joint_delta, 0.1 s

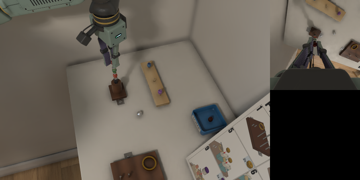R joints -52 106 72 100 71 104 134, 701 -1 961, 0 0 -100, -11 -99 0, 10. Torso joints 582. Camera 401 -405 1495, 40 43 -81, 70 -72 -4

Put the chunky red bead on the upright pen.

R499493506507506494498498
